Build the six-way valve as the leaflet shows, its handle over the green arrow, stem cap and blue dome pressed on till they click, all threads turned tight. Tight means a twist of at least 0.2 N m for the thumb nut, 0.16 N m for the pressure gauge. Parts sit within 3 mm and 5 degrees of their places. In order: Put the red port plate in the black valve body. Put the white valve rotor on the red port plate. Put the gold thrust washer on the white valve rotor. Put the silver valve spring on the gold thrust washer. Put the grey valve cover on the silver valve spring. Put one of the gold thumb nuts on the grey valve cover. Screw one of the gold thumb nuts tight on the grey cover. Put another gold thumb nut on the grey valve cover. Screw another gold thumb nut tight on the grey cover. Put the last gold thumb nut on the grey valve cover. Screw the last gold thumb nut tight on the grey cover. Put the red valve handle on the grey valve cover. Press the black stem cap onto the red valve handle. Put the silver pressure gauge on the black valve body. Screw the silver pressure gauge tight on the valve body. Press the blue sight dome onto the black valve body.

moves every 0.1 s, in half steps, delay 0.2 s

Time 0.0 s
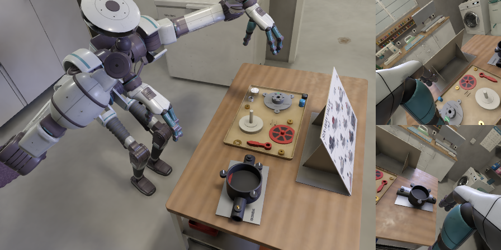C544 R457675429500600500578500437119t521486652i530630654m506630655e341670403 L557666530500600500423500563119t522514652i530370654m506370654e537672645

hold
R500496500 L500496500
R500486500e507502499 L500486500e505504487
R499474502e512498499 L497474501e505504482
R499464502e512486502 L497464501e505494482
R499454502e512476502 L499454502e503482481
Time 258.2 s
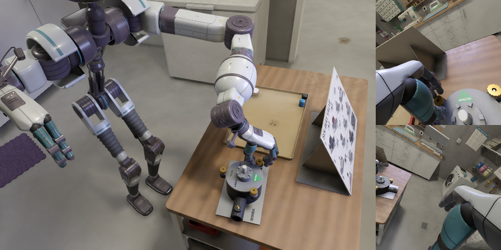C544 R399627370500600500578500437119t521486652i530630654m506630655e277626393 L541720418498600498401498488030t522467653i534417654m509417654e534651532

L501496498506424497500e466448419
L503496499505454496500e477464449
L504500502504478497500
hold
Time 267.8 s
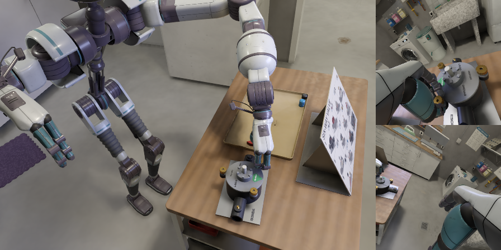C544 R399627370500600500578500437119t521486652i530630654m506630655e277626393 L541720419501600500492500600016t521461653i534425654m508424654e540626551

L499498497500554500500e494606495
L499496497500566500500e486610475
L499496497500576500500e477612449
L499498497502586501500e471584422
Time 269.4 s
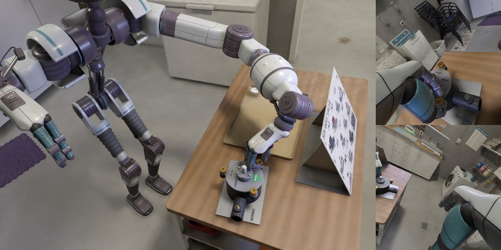C544 R399627370500600500578500437119t521486652i530630654m506630655e277627393 L541720418500600499585501552019t522464654i534424654m508425654e533660534

L500500500500410500500t501504500i500494500m500493500e530448590
L496500503497416501500t500504499i500494500e529422574
L498496504497428501500t500502499m500496500e521418554
L498502504498434499500
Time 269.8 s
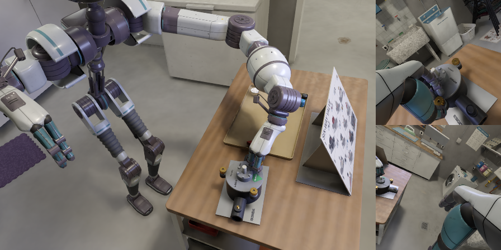C544 R399627370500600500578500437119t521486652i530630654m506630655e277626393 L541720418500600501550499587026t522467654i534420654m508420654e537656546

L501502503498436499500t499499500m501499501
L500500500498440499500e504442513
L501500503500442500500
L499498502500442500500
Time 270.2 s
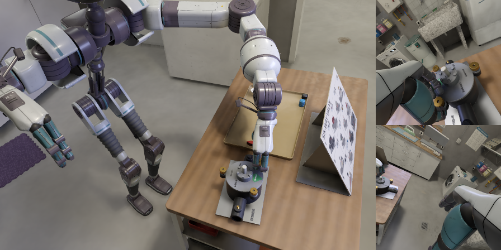C544 R399627370500600500578500437119t521486652i530630654m506630655e277627393 L541720418500600500511500599030t522468653i534417654m508418654e540642554

L499504502500440500500e500484496
L501500498501436498500
L501498498501434498500
L500500500501424498500
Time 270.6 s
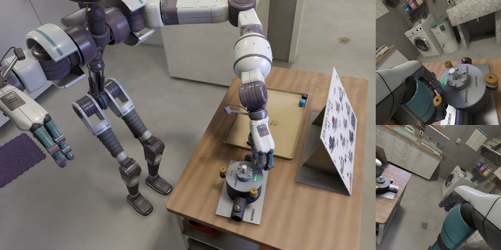C544 R399627370500600500578500437119t521486652i530630654m506630655e277626393 L541720419499600500465500594030t521467653i534417654m509417655e540635554

L500500500502410496500e490510445
L501498498502398496500
L501500498502390496500e477510402
L499504497504386497500
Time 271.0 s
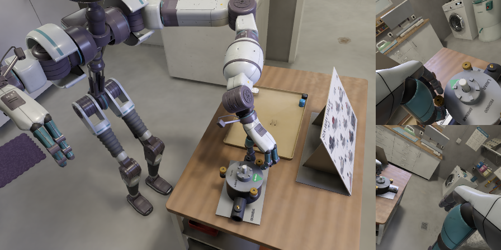C544 R399626370500600500578500437119t521486652i530630654m506630655e277626393 L541720419498600500425499566030t521467653i534417654m509417655e539637548

L502498496505386496500e463520386
L500500500506386497500
L500500500505384498500e453512387
L497502501505398498500e454482402
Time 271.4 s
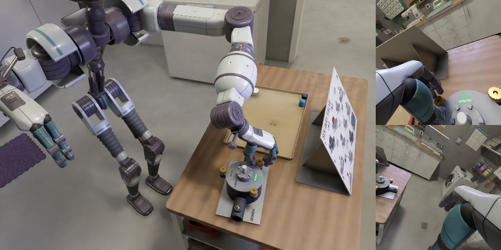C544 R399627370500600500578500437119t521486652i530630654m506630655e277626393 L541720418499600498401498484030t521467653i534417654m509417655e534641529

L498496499504430497500e466464423
L500496500504460497500e477472454
hold
hold
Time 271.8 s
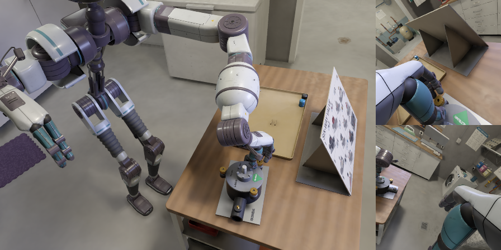C544 R399627370500600500578500437119t521486652i530630654m506630655e277626393 L541720418500600498429499430030t521467653i534417654m509417655e527639511

L500502500502500501500
hold
hold
hold
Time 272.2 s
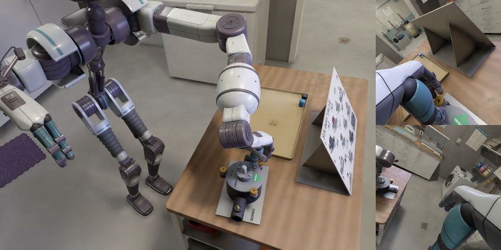C544 R399627370500600500578500437119t521486652i530630654m506630655e277626393 L541720418500600500432500427030t521467653i534417654m509417655e525638508

L500498500500502500500t500499500i500501500m500502500
L502498501500504500500t500495500i500504500m500505500
L502500501500506500500m500506500
L499502502500508500500t500496500i500504500m500506500
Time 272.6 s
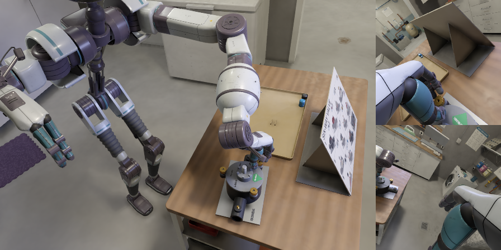C544 R399627370500600500578500437119t521486652i530630654m506630655e277626393 L541720418500600500431500428029t521467653i534418654m509418655e525638508

L499500502500516500500t500501500i500504500m500506500
L500500500500528500500i500504500m500506500
L500500500500558500500i500505500m500501499e522472541
L500500500498586499500i500502500
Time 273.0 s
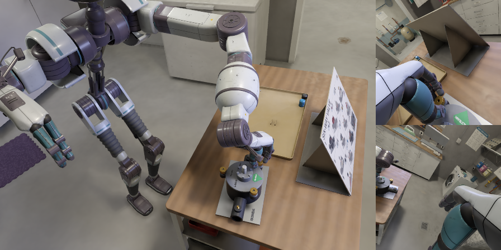C544 R399627370500600500578500437119t521486652i530630654m506630655e277626393 L541720418500600500427500432021t521464653i534422654m509424655e526637510

L500498500498600499500t501495499m500504498e537460580
L499500502499602502500t501489497i499503498m499506498
L498498499499602502500t501486497i499505498m499508498e535472597
L498500499496604503500i499506498
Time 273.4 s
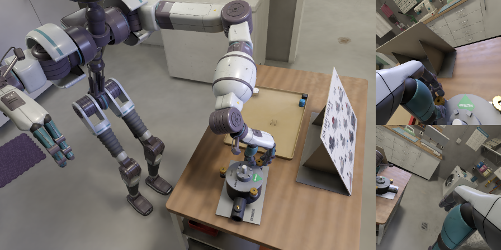C544 R399627370500600500578500437119t521486652i530630654m506630655e277626393 L541720418501600501401501488019t521464653i534424655m509426654e532631521

L498498499496604503500e528484598
L498498499496602503500
L498498499496592503500t500490497e514488568
L498500499496580503500e507478547
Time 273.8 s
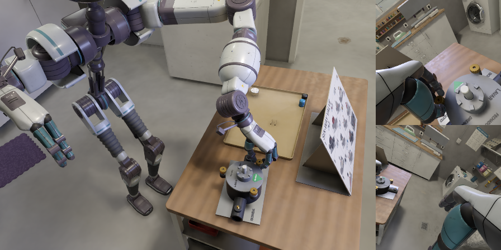C544 R399627370500600500578500437119t521486652i530630654m506630655e277626393 L541720419501600502413500550016t522462653i534424654m508427654e537627539

L497500501498572504500e502472526
L497498501498562504500
L498498499498554504500
L498498499498550504500
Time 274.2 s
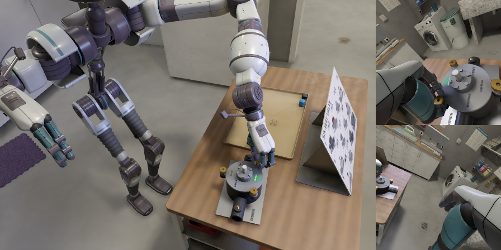C544 R399627370500600500578500437119t521486652i530630654m506630655e277626393 L541720418501600501462500592016t521461653i534424654m508427655e539622549

L496498498498550504500
L496498498499550502500e505560512
L496498498501550503500e504590513
L497498501501552503500e501602512
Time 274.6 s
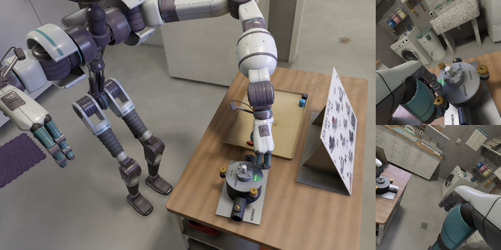C544 R399627370500600500578500437119t521486652i530630654m506630655e277626393 L541720418501600500497500600016t521462653i534425654m508427655e539624551

L496498500501554503500e496604495
L496496498499566502500e486610475
L498496499502576501500e476610451
L497498501502586501500
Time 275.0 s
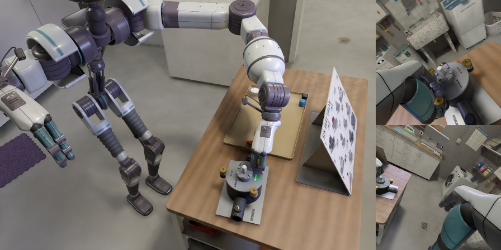C544 R399627370500600500578500437119t521486652i530630654m506630655e277626393 L541720418501600500529500596016t521462653i534425654m508427655e540643552

L497498501502596501500
L497496501502576501500
L497496501502538501500
L497496501503510499500
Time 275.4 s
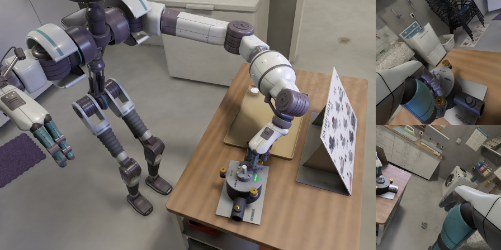C544 R399627370500600500578500437119t521486652i530630654m506630655e277626393 L541720418500600499578500563016t521462653i534425654m508427655e535659539

Lt500490498i499503499
Lt500489497i499504499
Lt500495499i499502500m500503499
L499496502503496499500t501500500i501500500m500500499
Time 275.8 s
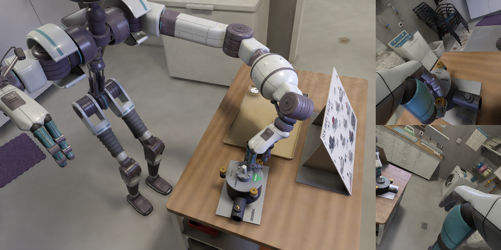C544 R399627370500600500578500437119t521486652i530630654m506630655e277626393 L541720418500600499587501548016t521463653i534425654m508428654e533659533

L499498502502490501500t500501500i500499500m500499500
L499498502502482501500m500499500e508494520
L501498503500458500500t500500499i500499500m500499500
L499498502501426498500t500501500i500498500m500498500e524480583
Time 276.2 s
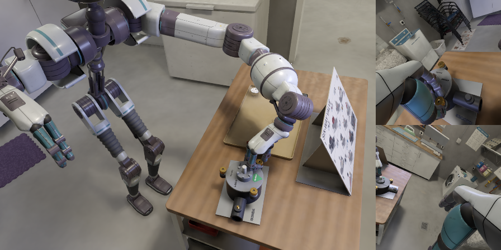C544 R399627370500600500578500437119t521486652i530630654m506630655e277626393 L541720418500600500586500551019t521465653i534425655m508427654e533659533

L498500504500410500500t501504500i500494500m500494500e530446590
L499498502497418501500t501505500i500493500m500490500e526414570
L499500502497428501500t500503500i500495500m501492500e519400546
L500502500497434501500t500500501m501496500e511388522
